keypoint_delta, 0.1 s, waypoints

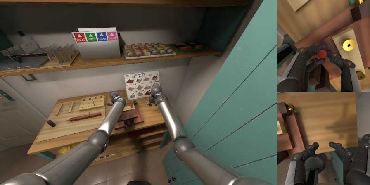R 132 637 558, 4 95 30, 99 -8 14, 27, tips 0 -23 145, 23 101 130, 0 22 147, -23 101 131. L -179 715 503, 0 100 -1, 33 1 94, 22, tips 0 15 143, 23 0 139, 0 -24 147, -23 -1 139. Base. Head 0 41. Camera 810, 0 66 75, 100 0 0

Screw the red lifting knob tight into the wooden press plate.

R500500499505499501496499500t500500500i500502498m500500500r500502498 L499499498508500479495501521t500478489i500498502m500527491r500498502 B501500500 E499500
